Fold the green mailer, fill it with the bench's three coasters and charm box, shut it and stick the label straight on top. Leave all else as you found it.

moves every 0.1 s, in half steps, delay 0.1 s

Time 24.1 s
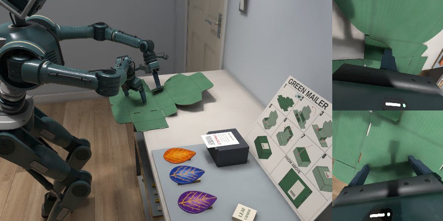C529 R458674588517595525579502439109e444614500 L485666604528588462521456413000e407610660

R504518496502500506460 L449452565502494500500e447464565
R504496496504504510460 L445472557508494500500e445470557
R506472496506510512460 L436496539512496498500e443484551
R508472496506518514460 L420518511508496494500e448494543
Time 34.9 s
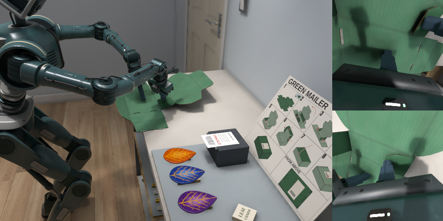C529 R493667576510589544575522437000e442618492 L468675584525594475521469407000e410608657

R504504500
hold
hold
R494476478506486498500
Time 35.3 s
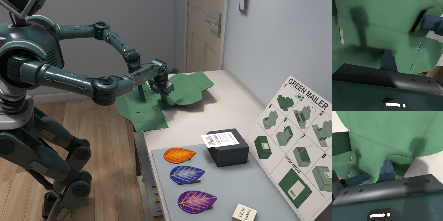C529 R493667576510589544575523437000e442618492 L468675584525594475521469407000e410608657

R486452454512472496540
R489452444508468492540e487482440
R495464448500468488540
R503472450492470484540
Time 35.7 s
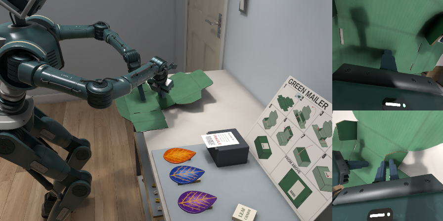C529 R491658566505587550586521454016e441616483 L468675584525594475521469407000e410608657

R507478452488472480540
R502482462484474482540
R496486474480474488540
R492488488476474494540
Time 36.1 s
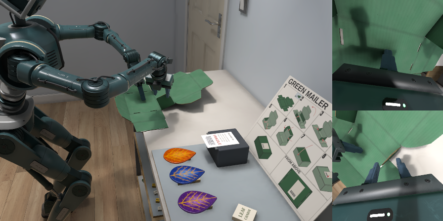C529 R491653557508590542596505472052e439612477 L468675584525594475521469407000e410608657

R486492500474474500540
R484492504472474502540
R484492502472474500536
R484490502474474500500
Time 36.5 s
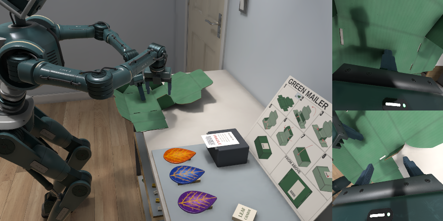C529 R488651556502597524600500492088e442607482 L468675584525594475521469407000e410608657

R484490502474476500500
R488494504474476500500
R496500504478476500500
R510512508486480500500
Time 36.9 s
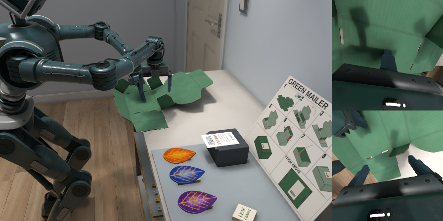C529 R484649557500600505599499512110e444603490 L468675584525594475521469407000e410608657

R522528510494484500500
R530538510498486500500e506504530
R530540510500488500500e504510528
R504532504500492502500e500512506
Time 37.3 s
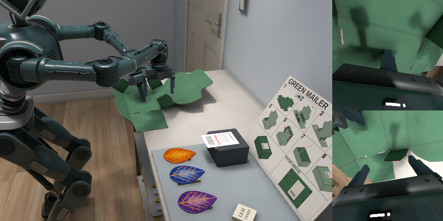C529 R489654559500600500597500524110e445603497 L468675584525594475521469407000e410608657

R476522496
R462506490500500502500
R456494488498500506500
R452496485
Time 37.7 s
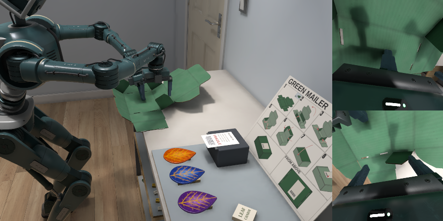C529 R484656558500600501596500526110e445604495 L468675584525594475521469407000e410608657

R450498485498500510500
R450500485496500516500
R450502485494500520500
R448506485494502522500
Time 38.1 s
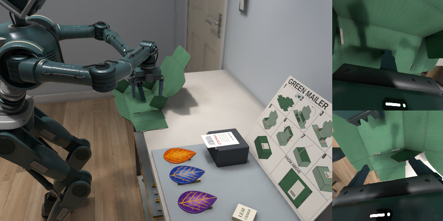C529 R473654555494600498596506527110e444604489 L468675584525594475521469407000e410608657

R452512485496502520500 L496514500
R468518490496500516500 L488476500
R484522494496500512500 L478430500500500502500
R494514498496500518500 L474402496498500500500e492448522
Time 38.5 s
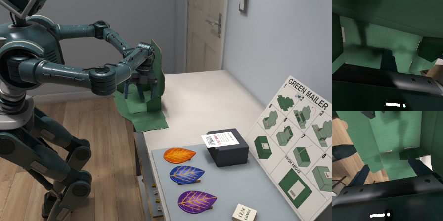C529 R465656553483598496595518526109e443606487 L466671584524594475521470407000e409607657

R500506500494500526500 L466412490496500498500e490448516
R500508500494500522500e506504528 L450444473492496494500
Re502502512 L430476455488494488500
R498516498498500508500 L421494443486492486500
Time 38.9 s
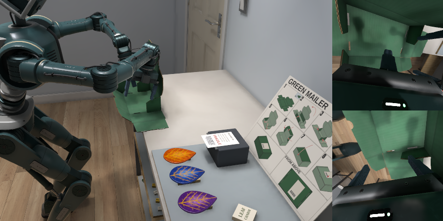C529 R465655553473596493593528525109e444606491 L456655580528591471522465409000e407597662

L417504439484492486500
L415506439482492486500
L417510441482492486500
L435524447486492488500
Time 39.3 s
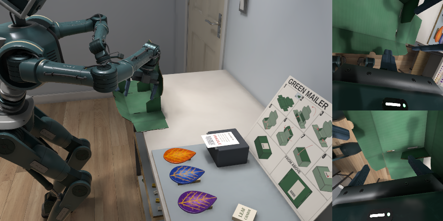C529 R465654553473596493593528525109e444605491 L437655567541583463522452415000e407599662

L458542456488494490500
L490570466
L514588478498500498500e502562476
L516562490e500534488
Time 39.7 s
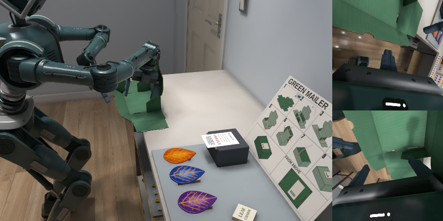C529 R465655553473596493593528525109e444605491 L430667558547578459522445420000e410612655

hold
hold
hold
hold
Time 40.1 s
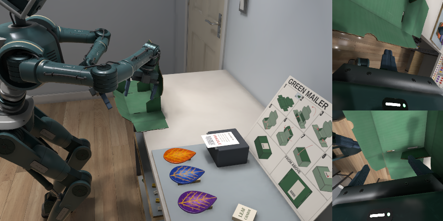C529 R465655553473596493593528525109e444605491 L431672557547578459521444420000e410616654

R496520498500500500500 L520492504496500502500
R496524498502500494500 L538484506494502504500
R496524498502498492500 L540478508492504504500
R496524496502498492500 L536472508488504504500
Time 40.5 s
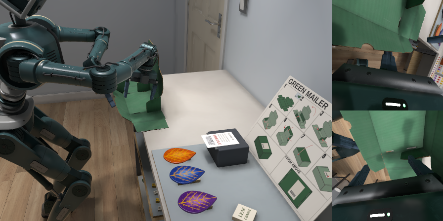C529 R465656553479598495594522526109e444606489 L436669558546577456521442421000e409615656

L538472510488506506500
R498516498498500504500 L540476510488506506500e490470524
L542480510488506504500
R498516498498500504500 L540484510488506504500
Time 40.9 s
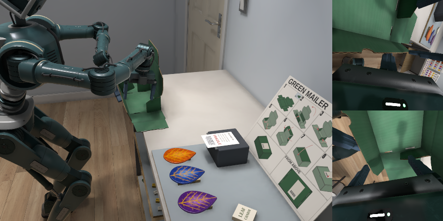C529 R465656553484599496595516526109e443606487 L444663560541574447520436426000e407609661

R498524498502500490500 L526490506
R498530498506500478500 L512498504
R496532496506500472500
R498530498506500474490
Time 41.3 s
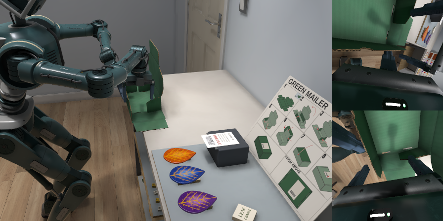C529 R465659553499600500596501527110e442606483 L448661561539572443520433428000e406607663

R500526498504500484500
R502524500502500494500 L496502506
L472502532
R500518498 L447506561502498498500
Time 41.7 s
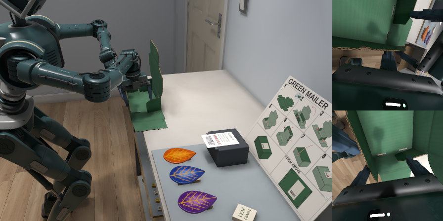C529 R466661553514599505595485526100e440608478 L447661563539572443519433428000e405607664

L449510583508496496500e441496563
Re502498504 L465514594512494494500e435488563
L473516600514492494500e427490561
L475516602514492494500e421490557
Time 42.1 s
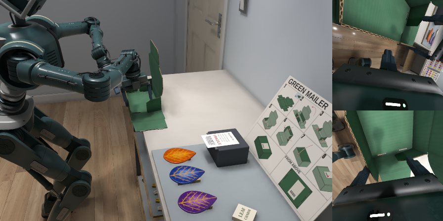C529 R466661553514599505595485526100e440607478 L437663581544574449520437425000e392606677

L475518600514492492500e415494553
L475518598516492490500e414496545
L477520590518494488500
L483524580518496482500
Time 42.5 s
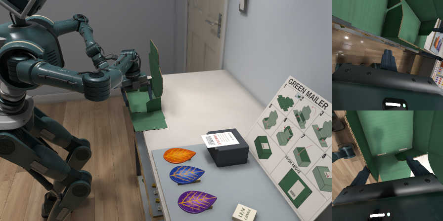C529 R466661553514599505595485526100e440607478 L431667603552576461520445419000e373605689

L485528570520498478500
L487530562522500476500
L489530558524500474500
L493528556524498472500
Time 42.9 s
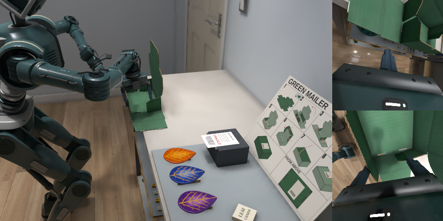C529 R466661553514599505595485526100e440607478 L427673618565571473512455411000e357608694

L495526552524498474500
L500522544524496476500
L504520536526494476500
L506518530526492476500
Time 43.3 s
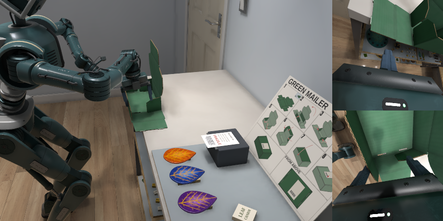C529 R466661553514599505595485526100e440607478 L426678629578561488507471405000e348612694

L508516526526492476500e518524496
L508516526526492476500e524526492
L508514526526492476500
L510514526524492478500
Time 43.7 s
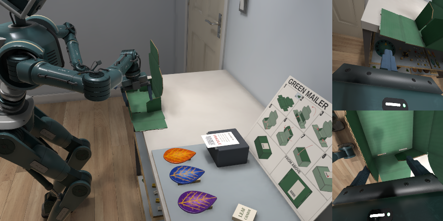C529 R466661553514599505595485526100e440607478 L427681635588546504510490401000e352618693

L526514524516494484500
L542512520510498490500
L532508510
hold
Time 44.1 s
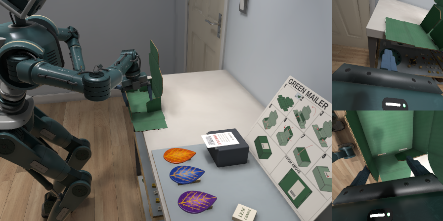C529 R466661553514599505595485526100e440607478 L433684640593536511512500401000e356623691

L502502500
hold
L506500502
L528496512500504500500
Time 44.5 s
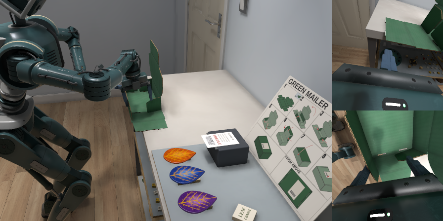C529 R466661553514599505595485526100e440607478 L433684640593536511512500401000e356623691

L548488519500508502500
L536462510500510512500e494456512
L514436496500512524500
L504426482500512530500
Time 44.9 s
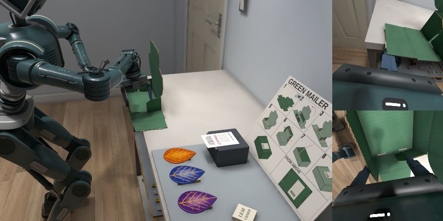C529 R466661553514599505595485526100e440607478 L440678643591541506506500400000e356618692

L502428470500514530500
L506432458500516528500
L509438448500516528532
L513444442502518528500
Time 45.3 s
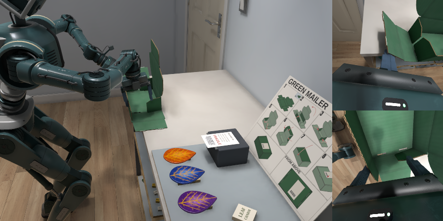C529 R466661553515599505595485526100e440607478 L441662635580560496495500400000e353607694

Re502504506 L517452436504518528540e570450485
L527466432504518526534e584450477
L539478434504518522540e588458465
L554480469504508514532
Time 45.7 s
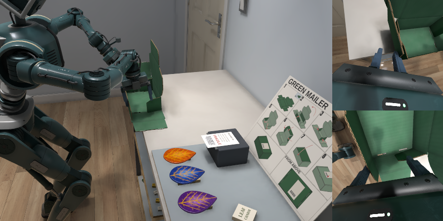C529 R466661553514599505595485526101e440606478 L445652621566574487481500402034e367597691

L568476507502498508500
L574474521500492506500
L570476521500488506500
L562482517500482506500
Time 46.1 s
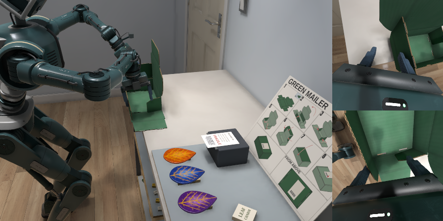C529 R466661553515599505595485526101e440607478 L459647622560579489482500402061e378591686

L554488513500476504500e540484472
L532496506502482502500e526488482
L512500502e510494492
hold
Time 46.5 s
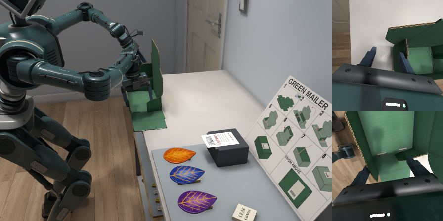C529 R466661553515599505595485526101e440606478 L468644624559581497495500400061e386588681

hold
L514512476500486504500
L523522452498474508500
L521534444500470508500
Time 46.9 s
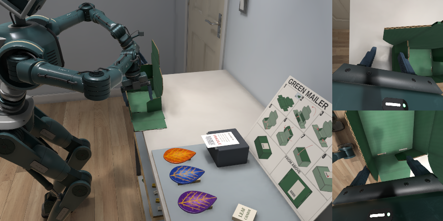C529 R466661553515599505595485526101e440606478 L470646621558582501502500400061e389588679

L513542448500472506500
L509552452500482502500
L508556458500492500500e536524460
L506556474e524522472
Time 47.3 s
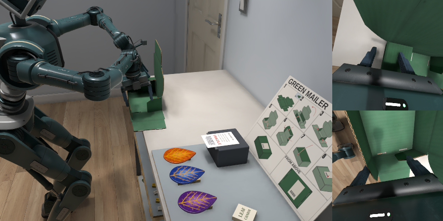C529 R466661553515599505595485526101e440606478 L472654611554584511519500402061e402590667

L502558488e512526488
L500556496e508526492
L500552500500500502494
L502544504
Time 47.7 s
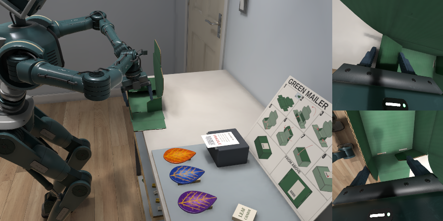C529 R466661553515599505595484526101e440606478 L473665607554583510519500402062e406595663

L500538508500500502485
L498526510
L500512512500500500488
L500502516
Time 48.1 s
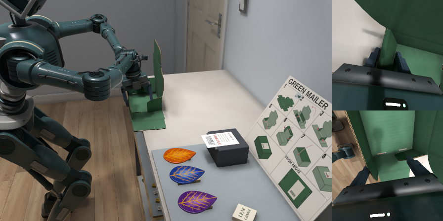C529 R466661553515599505595484526101e440606478 L472672609553584510519500402042e406600663

L498500520502500500484
L500496518
L500494516500500500480
L500494510
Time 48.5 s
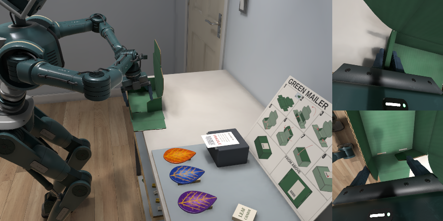C529 R466661553515599505595484526101e440606478 L472671612553584511519500402018e404599665

L502494504
hold
L504498502
L502500502500498500497
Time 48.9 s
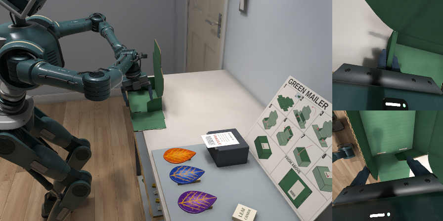C529 R466661553515599505595484526101e440606478 L471670612553584510519500402009e404599666

hold
hold
R496512498 L502512502
R498506498 L502522502
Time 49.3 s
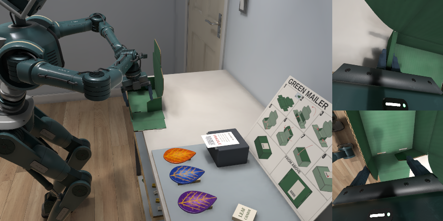C529 R466661553515599505595484526101e440606478 L471671613553584510519500402009e404599666

L502526504500498500500
L502534506
R498508498 L502542508e506514492
L500548508502496502505
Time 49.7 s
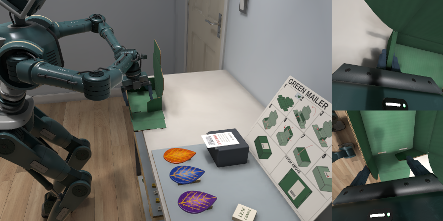C529 R466661553514599505595486526101e440606478 L472672613554583509518499402009e403600666

R500508498498500504500 L500548510
hold
hold
L502544508502496500500
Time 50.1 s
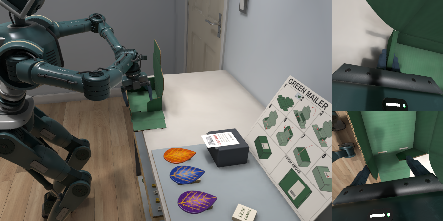C529 R466661553513599504595486527101e440606478 L471672613554584509518499402009e403600666

hold
hold
L502548510
L502554512
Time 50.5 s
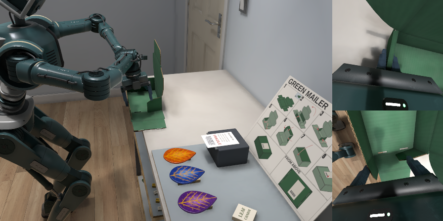C529 R466661553513599504595486527101e440606478 L471673613553584509518499402009e403600666

L502558512
L502562512
hold
L502562514
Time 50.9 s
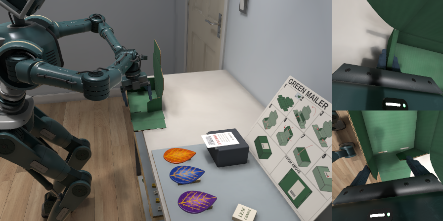C529 R465661552513599504595486527100e440606478 L471673613553584509518499402009e404600666

hold
hold
hold
hold
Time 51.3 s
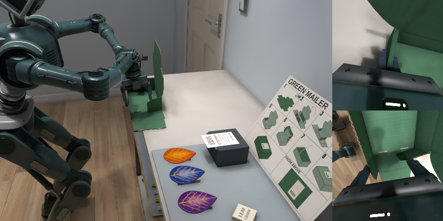C529 R465661552513599504595486527100e440606478 L471673613552585509518499402009e404600666

L504538510502498496504
L504516506502498496510
L506498504502498494507
L506482502502498494486
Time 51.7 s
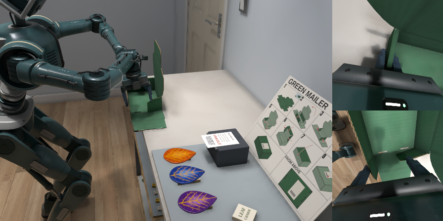C529 R466661553513599504595487527100e440606478 L471673613551586509519500402017e404600666

L504484498e500486500
R500506500 L502492498
hold
hold
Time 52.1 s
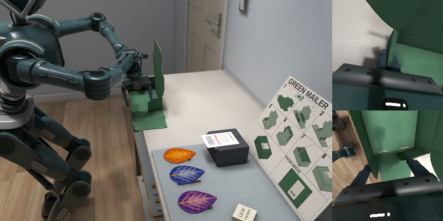C529 R466661553513599504595487527100e440606478 L471671613552585511519501402009e404598666

hold
hold
hold
L502510498498500496505
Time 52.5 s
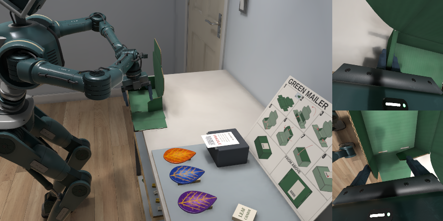C529 R466661553513599504596487526100e440606478 L471671613552585511519501402009e404598666

L502522500
L500526504
L500528504
L498536506
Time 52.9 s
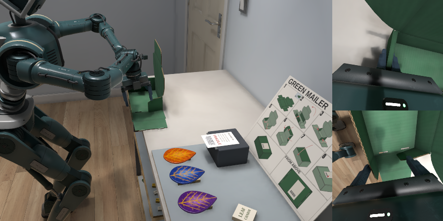C529 R466661553513599504595487527100e440606478 L472672613553584510519499402009e404600666

L498544508
L498546508
hold
L498542508
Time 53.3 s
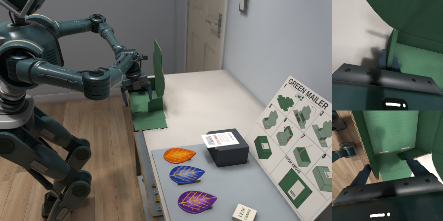C529 R465661553513599504596487527100e440606478 L472673613553584509518499402009e404600666

hold
R504500500500500502510 L498540508502498500490
R504476498 L500522504
R502452494500502502460 L500506502500500500500
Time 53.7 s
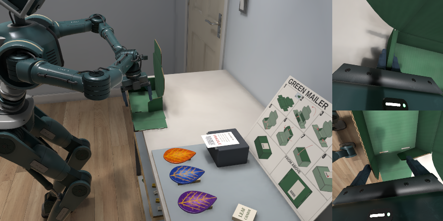C529 R465661552512599504596487527104e440606478 L472673613553584509518499402009e404600666

R486458488504514500460 L500502500
R468480478510528500460 L498502500
R460492472512534500460 L492502498
R460494474512534502460 L482502498500498500500
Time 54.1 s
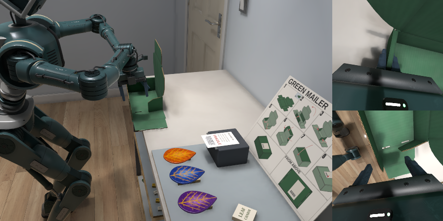C529 R461653549512599507598487512087e438603473 L471673613553584509518499402009e403600666

R460494476512534502460 L478502498500496500500
R460494474512534500460 L480502498
R460494472512534500460 L488502498500498500500
R462494474512534502460 Le500490500
